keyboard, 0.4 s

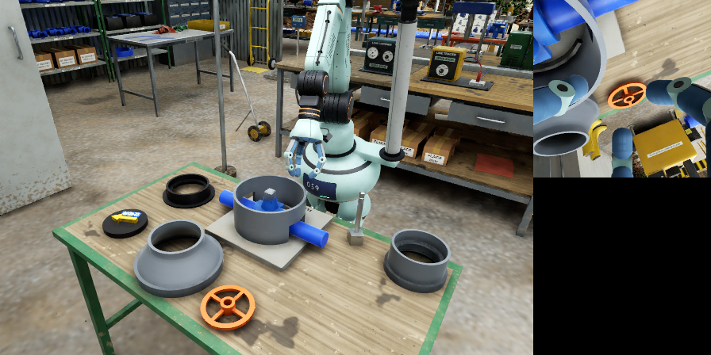R 101 493 907, -13 87 -47, 14 -45 -88, 49, tips 0 -38 146, 26 15 145, -26 15 145. Base. Camera 732, 0 49 87, 100 -1 0

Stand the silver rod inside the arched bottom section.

> d89 f18 s7 i6 l6 z4 thumb 0 -7 4 index 18 11 7 middle -18 11 7
